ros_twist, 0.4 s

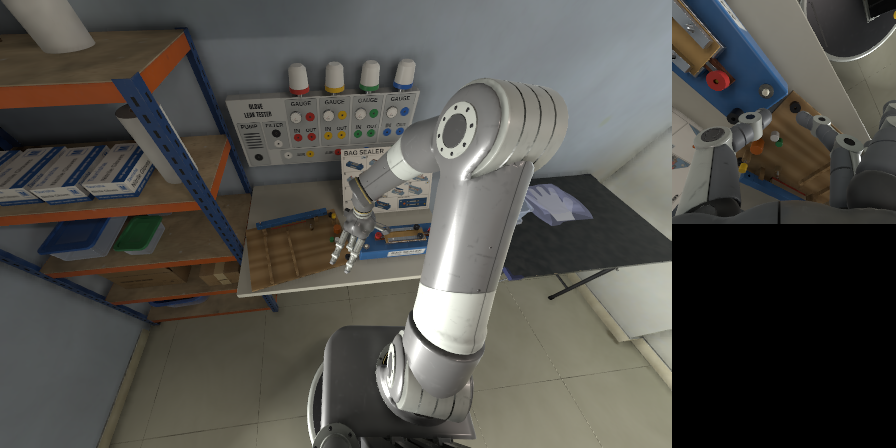R 496 82 955, 1 0 -100, -84 55 -1, 33, tips 0 -29 176, 30 125 157, 0 27 178, -30 125 157. Base. Camera 15 158 1683, 61 1 -79, 2 -100 0

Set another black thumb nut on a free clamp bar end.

twist: {linear: {x: -0.014, y: 0.072, z: -0.091}, angular: {x: -0.01, y: 0.01, z: 0.76}}
gripper: {position: 0.034}
thumb: {thumb_x: 0.000, thumb_y: 0.000, thumb_z: 0.000}
index: {index_x: 0.000, index_y: 0.000, index_z: 0.000}
middle: {middle_x: 0.000, middle_y: 0.000, middle_z: 0.000}
ring: {ring_x: 0.000, ring_y: 0.000, ring_z: 0.000}
cmd_vel: {linear: {x: 0.000, y: 0.000}, angular: {z: 0.000}}
